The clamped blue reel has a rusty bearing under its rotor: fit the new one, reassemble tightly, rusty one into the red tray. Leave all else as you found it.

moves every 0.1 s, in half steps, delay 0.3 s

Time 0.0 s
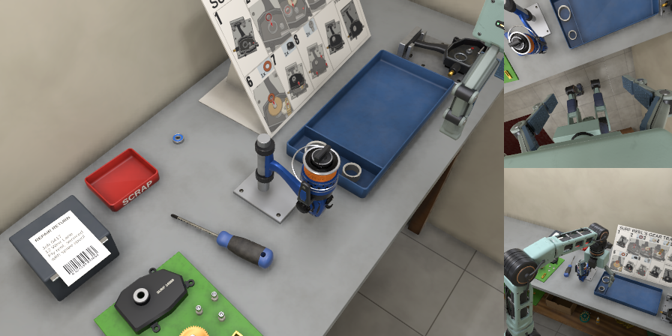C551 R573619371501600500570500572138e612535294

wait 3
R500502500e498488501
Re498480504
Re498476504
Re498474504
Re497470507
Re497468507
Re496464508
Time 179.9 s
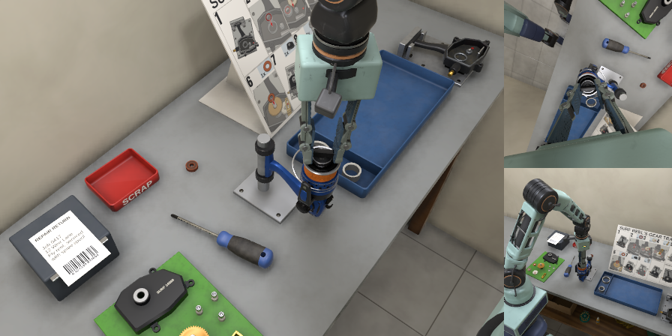C551 R521636368500600500400500497031e564505322

R500500500500606500500
R500500500500610500500
R500500500500612500500
R500500500500610500500
R500500500500612500500
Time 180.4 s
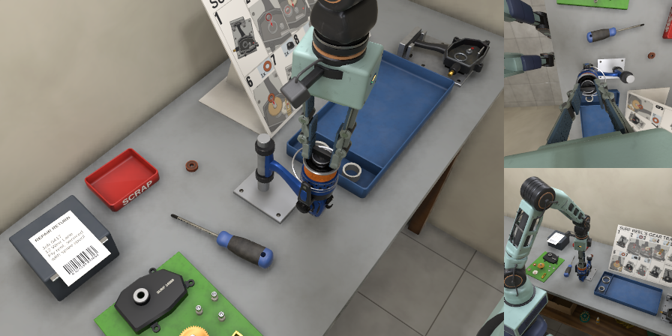C551 R521636368500600500416500555031e561505320

R500500500500612500500
R500500500500612500500
R500500500500610500500
R502500499501612502500
R502500499501610502500
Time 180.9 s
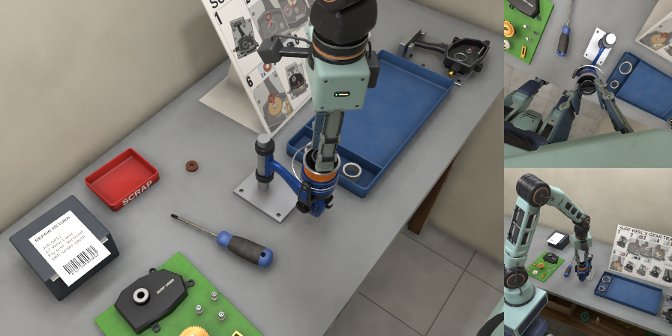C551 R521636368500600500504500600031e555504317

R502500499500612500500
R500500500498612501500
R502500499498610501500
R502500499498612501500
R502500499498612501500
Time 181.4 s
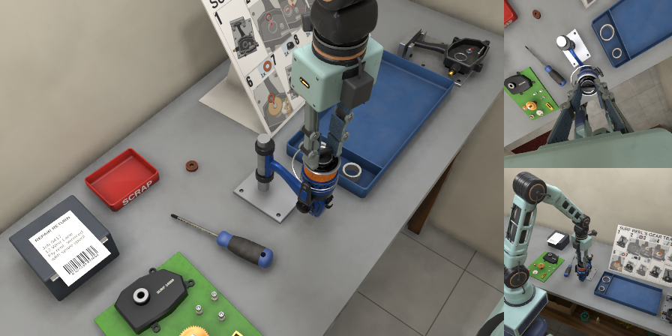C551 R521636368500600501588500547031e550503314

R502500499499612503500
R502500499501612502500
R502500499501612502500e492500496
R500500500501612502500
R500500500501612502500
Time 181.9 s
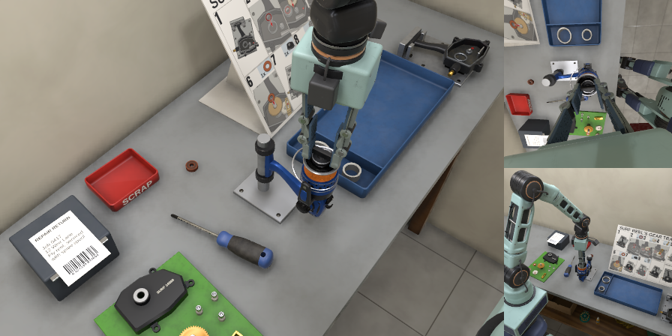C551 R521636368501600500585499448031e546503312

R500500500501610502500
R502500499501610502500
R502500499501612502500
R500500500503608501500
R500500500503572501500
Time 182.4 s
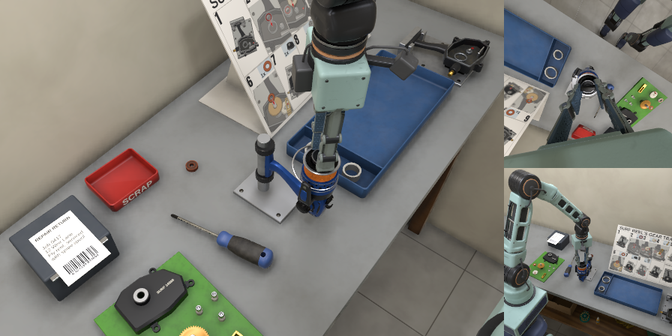C551 R521636368501600499498499400031e542504311

R500500500502530499500
hold
hold
R500500500502500499510
R500500500502500499509
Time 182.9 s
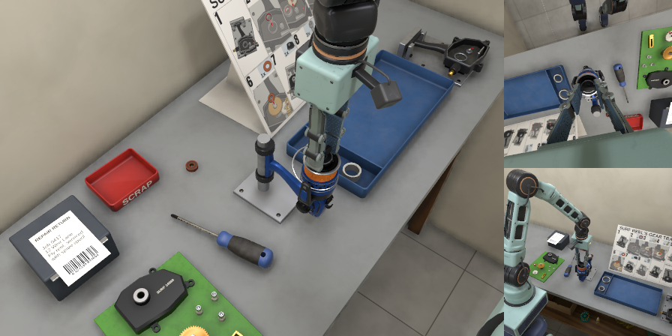C551 R521637368500600500438500422031e538504309

hold
hold
R500500500500496500500
R500500500500462500500
R500500500500418500500
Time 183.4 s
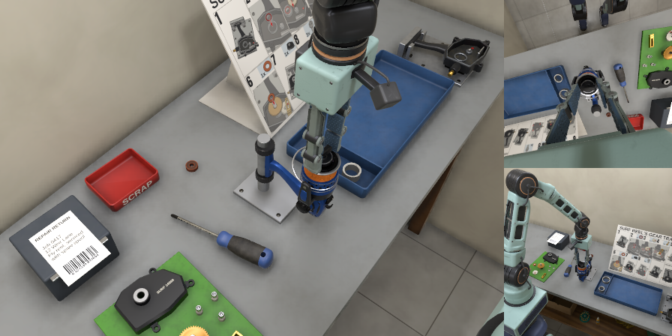C551 R521637368500600500438500422040e538504308

R500500500500394500500
R501500502500390500500
R500500500500388500500
R500500500500388500500
R500500500500388500500
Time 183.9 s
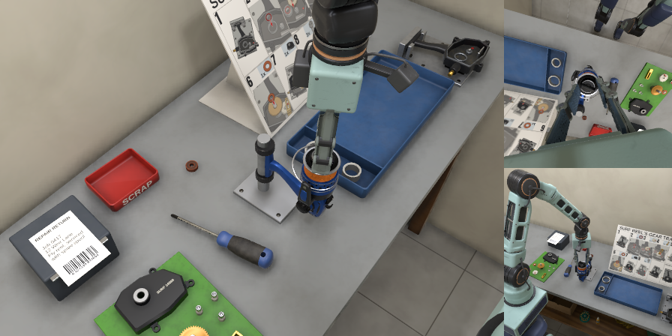C551 R521636368500600500493500400040e541504310

R500500500500388500500
R500500500502390499500
R500500500502390499500
R500500500499390498500
R500500500499390498500
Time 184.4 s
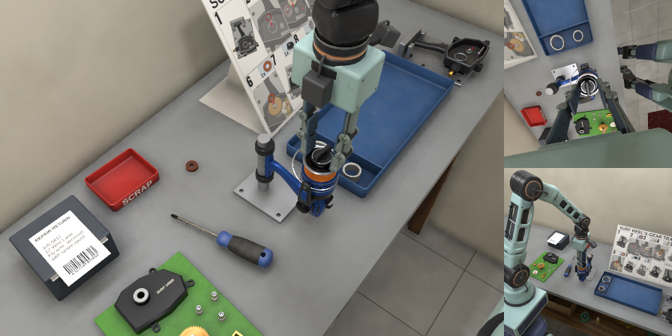C551 R521636368500600500583500444040e545503312

R500500500500388500500
R500500500500388500500
R500500500500390500500
R500500500500388500500
R500500500500388500500
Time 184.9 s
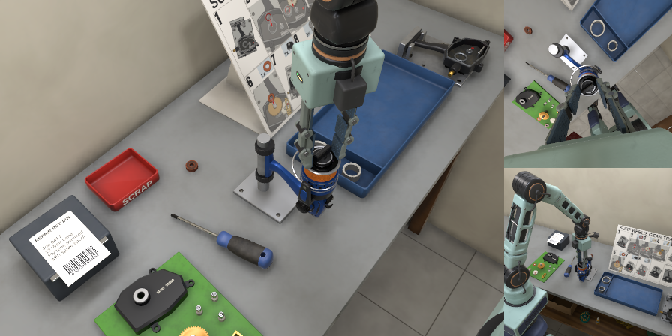C551 R521636368500600501590500543040e549503314

R500500500500388500500
R500500500500388500500
R500500500500388500500
R500500500502390499500
R500500500502390499500e524504513
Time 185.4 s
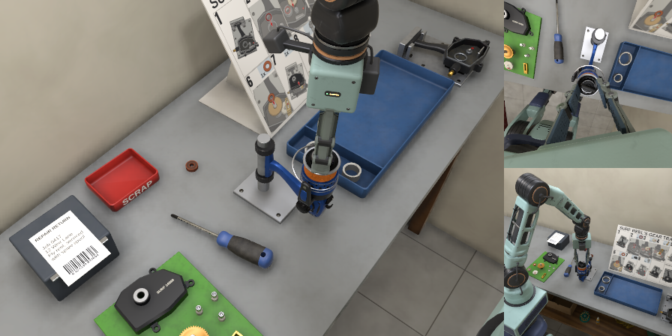C551 R521636368500600500508500600040e554503316

R500500500500390500500
R500500500500390500500
R500500500500388500500
R500502500500392500500
R500500500500426500500
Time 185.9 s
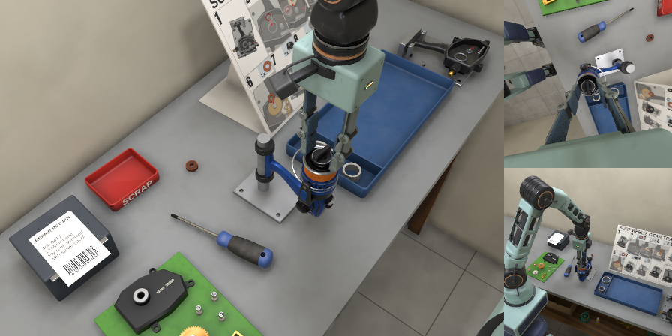C551 R521636368500600500418500558040e560504319

R500500500500472500500
R500500500500494500500
R500500500500500500460
hold
hold
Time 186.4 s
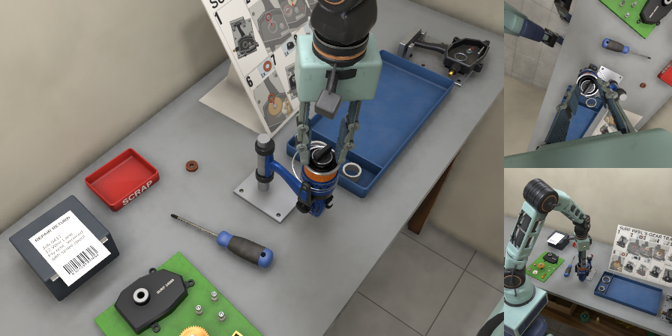C551 R521636368500600500400500497040e564505322

hold
hold
hold
R500500500500504500500
R500500500500538500500
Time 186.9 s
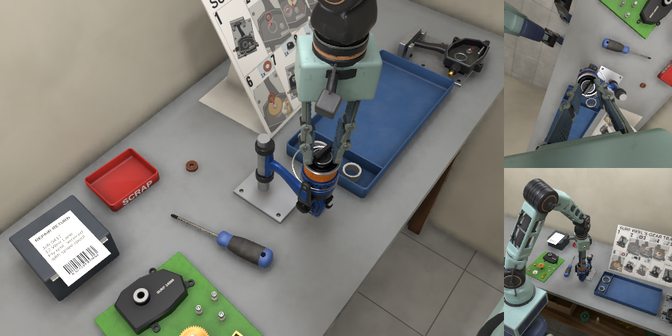C551 R521636368500600500400500497030e564505322

R500500500500580500500
R500500500500604500500
R500500500500612500500
R500500500500612500500
R500500500500612500500
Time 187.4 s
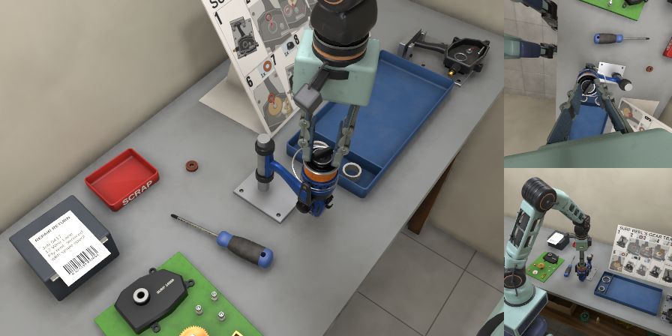C551 R521636368500600500407500536030e562505321

R500500500500612500500
R500500500500610500500
R500500500500612500500
R500500500500612500500
R500500500500612500500
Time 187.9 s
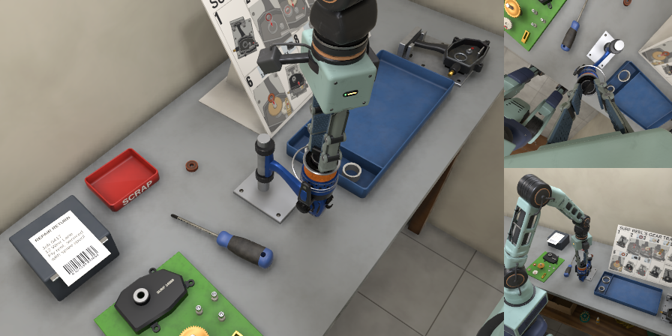C551 R521636368500600500484500599030e556504318

R500500500501612502500
R502500499501612502500
R502500499500612500500
R500500500498612501500
R500500500498612501500
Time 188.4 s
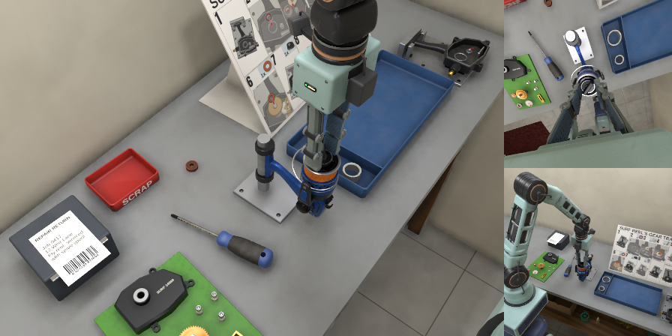C551 R521637368500600501576499564030e551503315

R500500500498610501500
R502500499501612502500
R502500499501612502500e493500493
R500500500501610502500
R500500500501610502500
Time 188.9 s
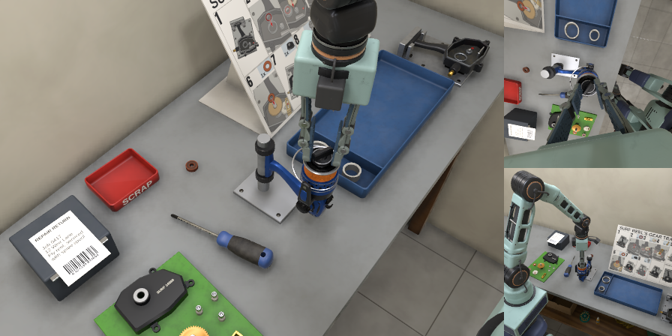C551 R521637368500600500594500466030e546503313

R500500500501610502500
R500500500501612502500
R500500500501612502500
R500500500501614502500
R500500500500610500500
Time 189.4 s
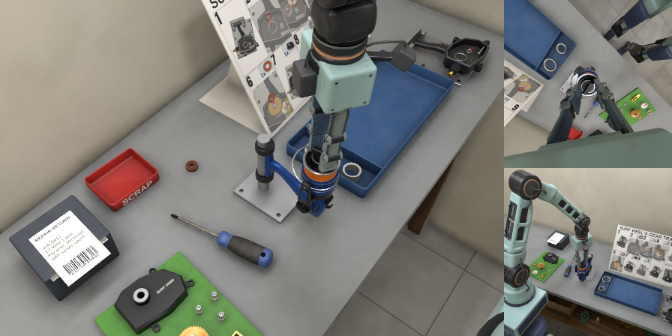C551 R521637368500600500519500402030e543504311

R500500500500574500500
hold
R500500500500504500500
hold
R500500500500500500510
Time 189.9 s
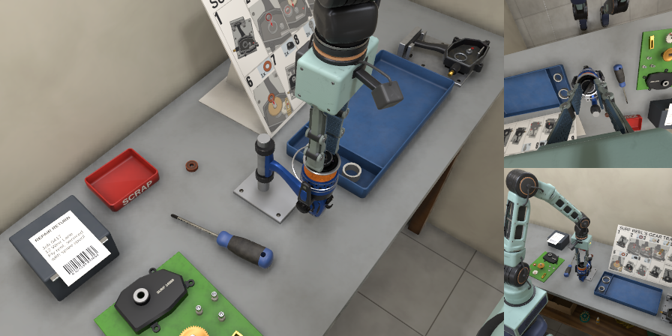C551 R521637368500600500438500421030e538504309

hold
hold
hold
R500500500500496500500
R500500500502462499500
R500498500502420499500
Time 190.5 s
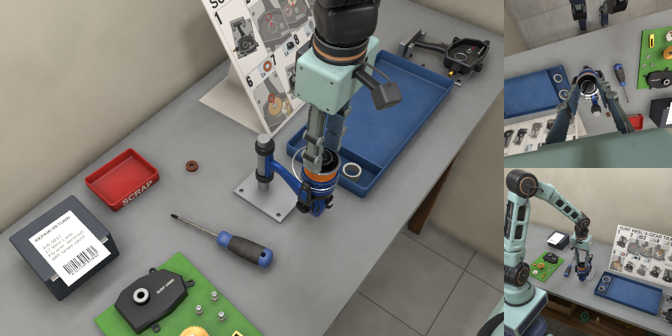C551 R521637368500600500438500421040e538504308

R500498500500394500500
R500500500499388498500
R500500500499388498500
R500498500500388500500
R500498500500388500500
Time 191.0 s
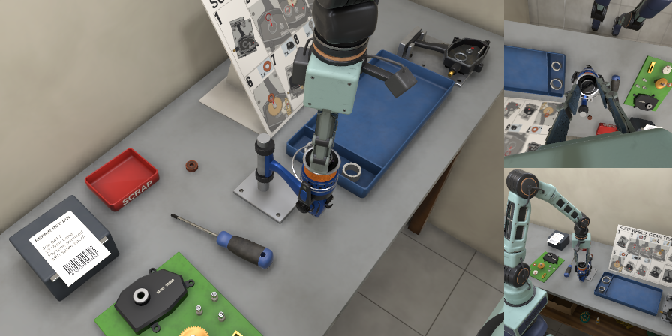C551 R521636368500600501483501401040e541504309

R500500500500390500500
R500500500500388500500
R500498500500388500500
R500498500500390500500
R500500500500390500500
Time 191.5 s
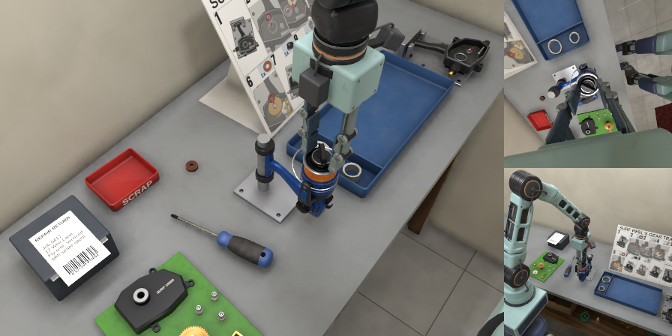C551 R521636368500600500577500436040e545503312

R500500500500390500500
R500498500500388500500
R500498500500388500500
R500500500502390499500
R500500500502390499500
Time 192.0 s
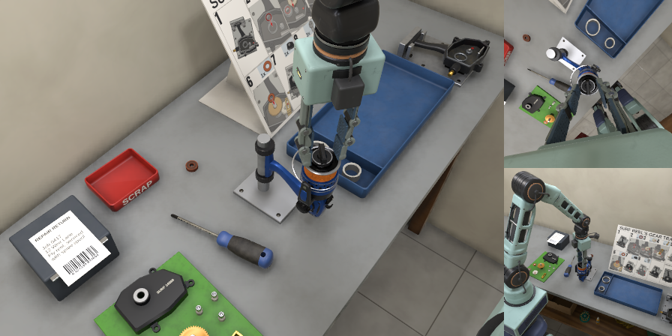C551 R521636368500600500594500533040e549503314

R500498500500390500500
R500498500500388500500e524504513
R500500500500388500500
R500500500500388500500
R500498500500388500500
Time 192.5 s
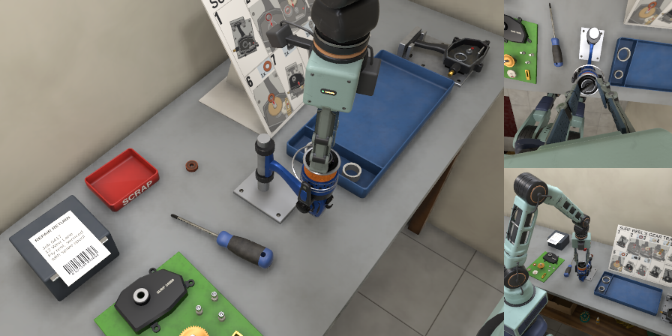C551 R521636368500600500519500598040e554503315

R500498500502388499500
R500500500502388499500
R500500500500388500500
R500500500500390500500
R500498500500426500500
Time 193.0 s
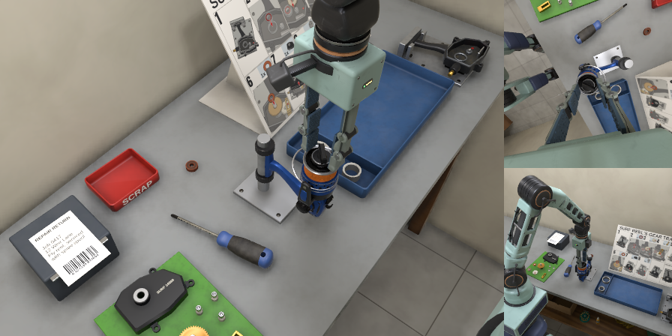C551 R521635368500600500425500566040e559504318

R500500500500470500500
hold
R500500500500500500460
hold
hold
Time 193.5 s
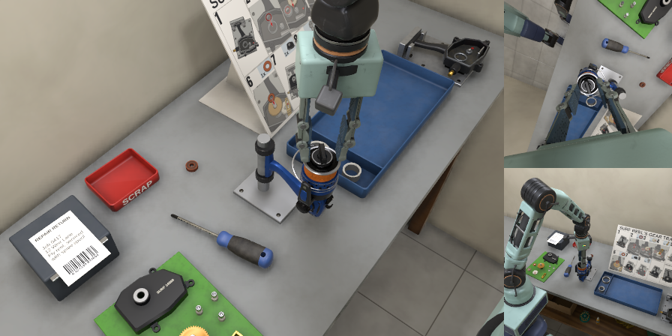C551 R521635368500600500400500497040e563505320

hold
hold
hold
hold
hold
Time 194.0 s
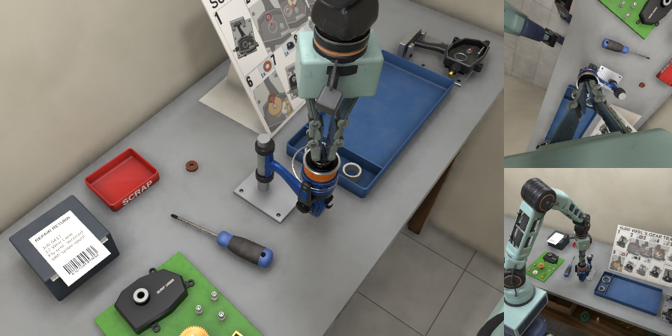C551 R521635368500600500400500497008e563505320

R500500500500504500500
R500500500500534500500
R500500500500572500500
R500500500500592500500
R500500500498596501500
